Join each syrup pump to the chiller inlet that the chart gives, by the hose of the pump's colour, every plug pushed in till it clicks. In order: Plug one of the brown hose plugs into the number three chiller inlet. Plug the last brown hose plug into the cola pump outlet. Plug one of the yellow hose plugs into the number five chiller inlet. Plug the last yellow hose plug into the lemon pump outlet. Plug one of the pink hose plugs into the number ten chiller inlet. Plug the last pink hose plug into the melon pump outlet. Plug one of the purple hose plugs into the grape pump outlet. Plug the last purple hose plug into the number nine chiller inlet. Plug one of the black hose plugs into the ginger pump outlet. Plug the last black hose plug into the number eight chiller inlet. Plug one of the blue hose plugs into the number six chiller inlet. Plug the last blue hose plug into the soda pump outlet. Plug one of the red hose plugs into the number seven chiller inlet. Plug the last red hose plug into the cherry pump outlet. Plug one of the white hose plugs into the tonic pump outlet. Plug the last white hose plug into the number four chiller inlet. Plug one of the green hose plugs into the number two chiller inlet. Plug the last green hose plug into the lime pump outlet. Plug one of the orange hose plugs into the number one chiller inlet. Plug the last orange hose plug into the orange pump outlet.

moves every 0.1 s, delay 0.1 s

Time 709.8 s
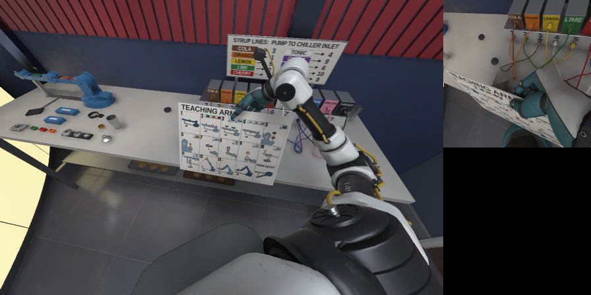C550 R510587361430565470505546589000t517540624i525552625m504552626r488551620l473548609e589590303 E475548

Rt501531484i494492497m501493497
Ri494491496m501495498l501499500
Ri496485493m501493497
Rt501528485i497481491m501491495
Ri498480491m502492496
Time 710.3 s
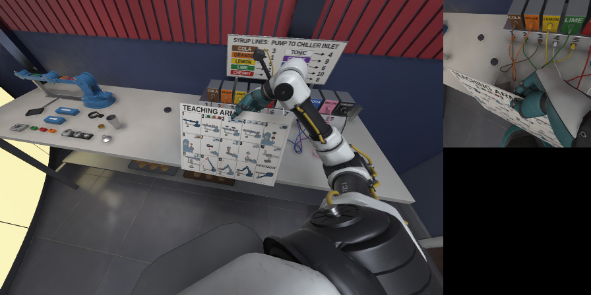C550 R510587362430565470505546589000t515541624i520554626m503553626r488551620l473548609e587592304 E475548

R499500498
R499502498t503529485i497483492
R499504499t502530485i496486494m500492496
R499505499i494488495
R499504499
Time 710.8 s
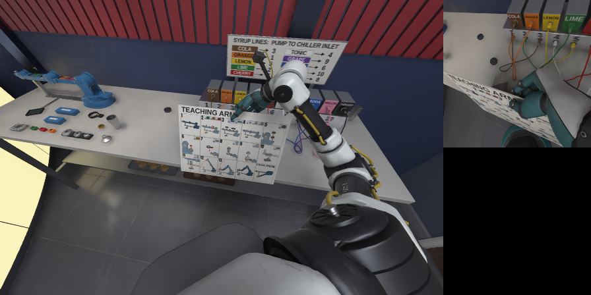C550 R510589362430565470505546589000t516540624i524552626m503551626r488551620l474548609e588592303 E475548

Ri497482491m501493496
hold
Ri499480490
Ri500479490m502493497
R499498500
R500498503i499481491l500499499
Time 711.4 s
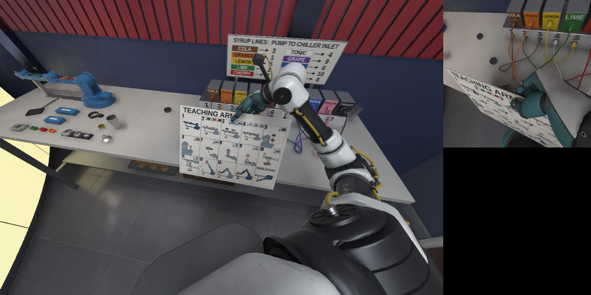C550 R510590362430565470505546589000t515541624i521553626m503552626r488550620l474548609e589592302 E475548

R500498508m501492496
R501498514
R502499519499500500500i499480490
R503499521
R503499521
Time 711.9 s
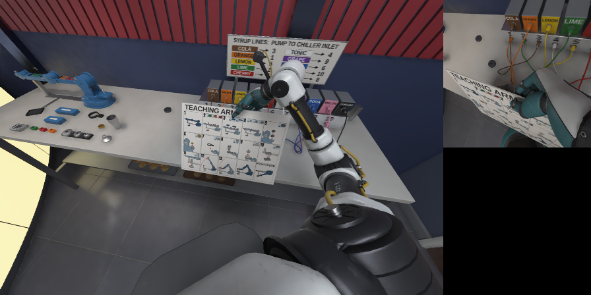C550 R511590368430565469504547588000t515540624i522553625m504552626r488550620l473548608e583596305 E475548

R503498521i497483492l499500500
R503498521
R503498521i498481491
R504500521i502478489m500492496
R504501521
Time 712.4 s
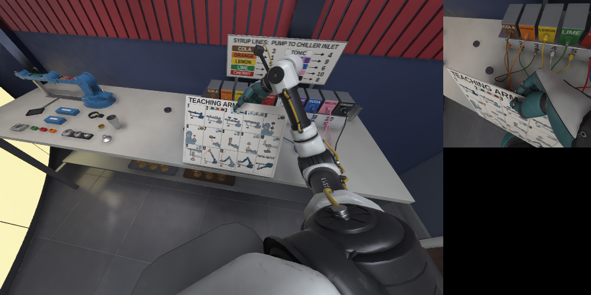C550 R513589379430564469504547588000t516540624i520553625m504551626r488550619l473548608e572598312 E475548

R503501522i499481490r500500501
R503502522t500529485m501495497
R503503522
R503503522i499479490r500499500
R502503521
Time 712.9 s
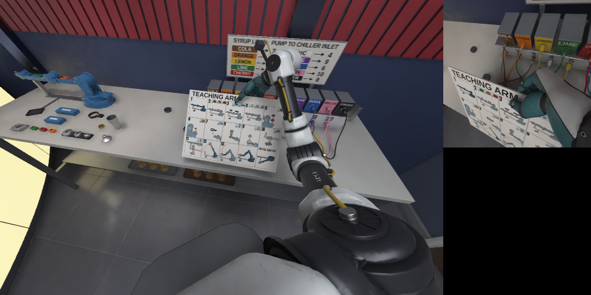C550 R516589391430564469504547588000t517541623i520554625m504550625r488549620l473548608e563595318 E475548

R502502521t498527486m500494497r500498499
R502501521i497479490
R502500520
R502499518
R503498515m501496498
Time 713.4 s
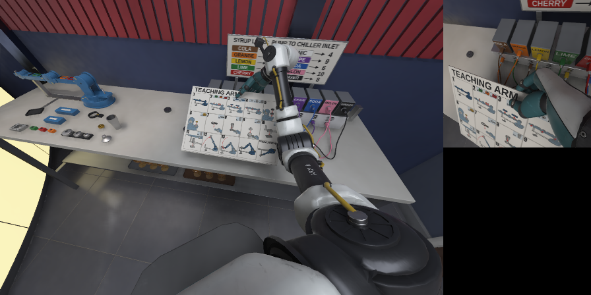C550 R517590401430564468504548588000t518542623i522555626m504549625r488547619l473548608e555590323 E475548

R503497512
R502497507
Rt495526487i497477490
hold
Ri497476489
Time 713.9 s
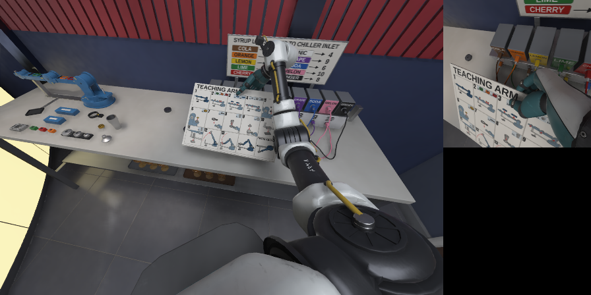C550 R519590406430564469504547588000t519542623i522555626m504550625r488547619l473548608e551586326 E475548

R500499498i498476488
hold
R499498495502500500500
R498497490t494527487i497478489
R497496485502500500500
R496496481
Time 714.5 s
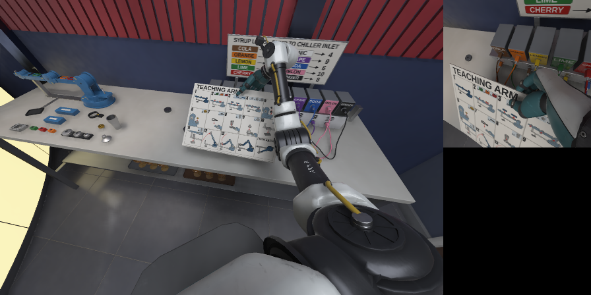C550 R518590404430565470505546589000t518541623i522555626m504549625r488547619l473548608e553588325 E475548

R496497478t494526487i498476488
R496498477
R496499477
R496499477
R496500477i497478489
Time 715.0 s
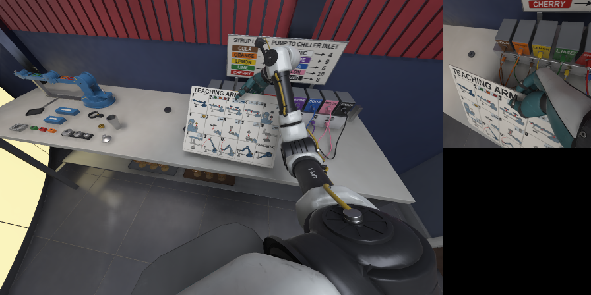C550 R516589395430565471505545589000t517541624i522554626m504550626r488547619l473548608e559594320 E475548

R496500477
R496501478
R496502479
R497502481
R497501484
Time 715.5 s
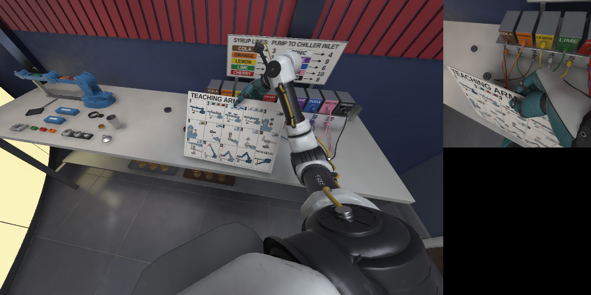C550 R514590384430565471505545589000t517541624i522554626m504551626r488548620l473548608e568597314 E475548

R498500487
R498499490t494527486r501497499
R498499493
R498499495
hold
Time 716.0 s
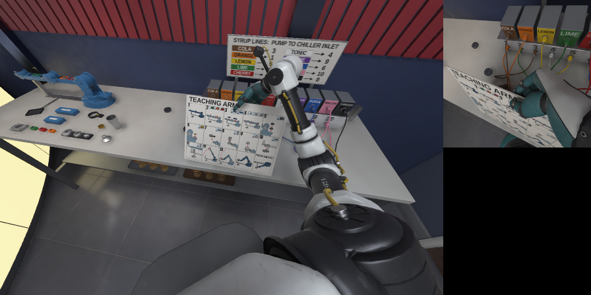C550 R513590379430565471505545589000t516540624i522553625m504551626r488549620l473548608e572598311 E475548

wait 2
R499497499
hold
R499498499
hold
Rt496518492i498486494m500496498
Rt499504499i500497499m500499500r500499500
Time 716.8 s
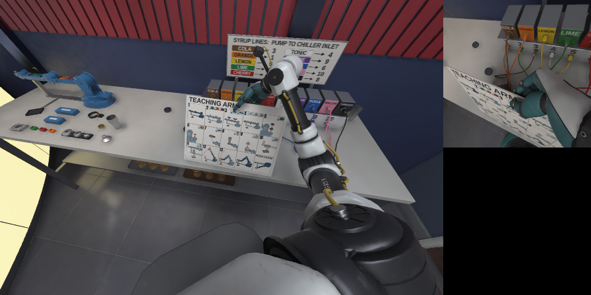C550 R513590379430565471505545589000t516540624i521553625m504551626r488549620l473548608e573598311 E475548

Rt500499500i501502500m500502500r500502500l500502500
Rt500497500i501504500m500504500r500504500l499504500
Rt499494499i500506499m500510500r499511501l499508500
Rt499480500i500518500m500520500r500519501l498521501
Rt499477500i500522500m500522499r500522501l499526502
Rt500484500l500519501
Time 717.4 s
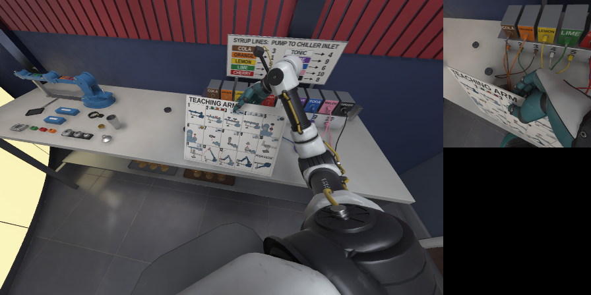C550 R513590379430565471505545589028t515525624i522567625m504568626r487565621l471564609e573598311 E475548

Ri499508500m500508500r500511500l500512499
Rm500503500l502506499
hold
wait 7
R499497499501500500500
R500491502503500499500
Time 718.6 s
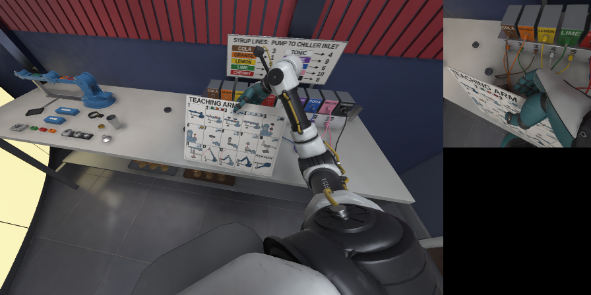C550 R513590379430565471505545589051t515514624i521580625m504579625r488580621l473582609e573598311 E475548

R500486505505500499500
R500482507505500499500
R501482508505500499500
R502481508505500499500
R502481507505500499500
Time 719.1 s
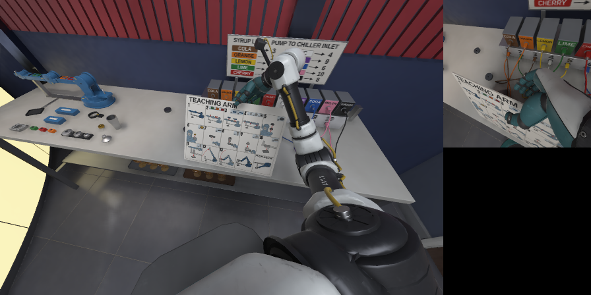C550 R514585382431568475505539592051t515514624i521580625m504579625r488580621l473582609e570596314 E475548

R501481507505500499500
R500483506505500499500
R500489503
hold
hold
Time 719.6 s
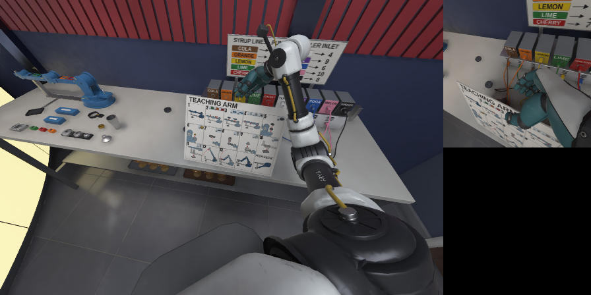C550 R515577386432571480506532595051t515514624i521580625m504579625r488580621l473582609e566593317 E475548

hold
hold
R498492498508502499500t500506500i500495500m500495500r500495500l500495500
R496486498517505498500
R495483496527509498500t500505500i500495500m500495500r500495500l500495500
R494483493532510499500t500504500i500495500m500495500r500495500l500495500
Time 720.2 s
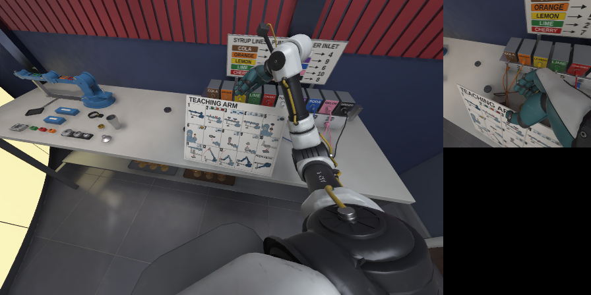C550 R514575386432573490509522597043t515518624i521576625m504576625r488576621l473578609e567595316 E475548

R494486488536510501500i500495500m500495500r500495500l500495500
R494489484537509502500t500503500i500495500m500495500r500495500l499495500
R496493478537507502500t500503500i500495500m500495500r500495500l499495500
R497494473537505501500t500504500i500495500m500495500r500495500l500495500
R498496471534503499500t499504500i500494500m500495500r500495500l500495500
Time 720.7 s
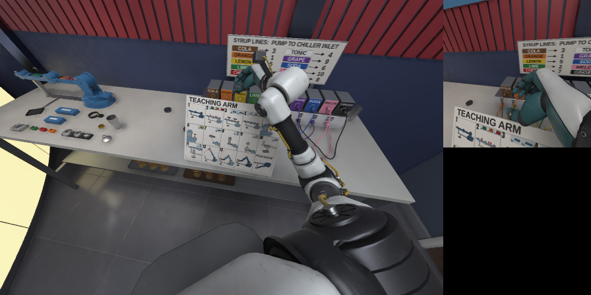C550 R513569383435563543525464590030t516523624i521568626m504568625r488568621l472570609e575608300 E475548

R498497474528501497500t499504500i500494500m500495500r500495500l500495500
R497499484517500497500t500504500i500494500m500495500r500495500l500495500
R497499493t500504500i500494500m500495500r500495500l500495500
Rt500504500i500494500m500495500r500495500l500495500
R497499501500500500500t500505500i500494500m500495500r500495500l500495500
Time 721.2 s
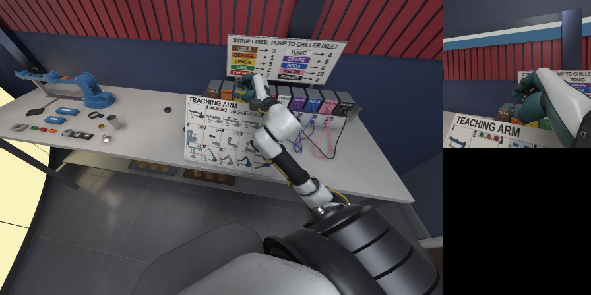C550 R513567374438543566526432568016t515529624i521559626m504560625r488560622l472562609e580616283 E475548

Rt500505500i500494500m500495500r500495500l500495500
Rt500505500i500495500m500495500r500495500l500495500
R498499499t500505500m500495500r500496500l500496500
Rt500505500r500497500 B501502498
Rt500505500 B505510494
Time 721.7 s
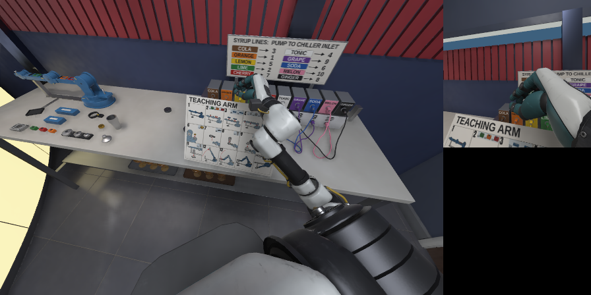C550 R513567374438543566526432568002t515536624i521552626m504553626r488553622l472555609e580616283 E475548

Rt500505500 B511521488
Rt501509497i500496498m500498499 B517533481
B522542475
Rt500502499i500499500m500500499 B527550470
Rt501503499i500499500 B530555466
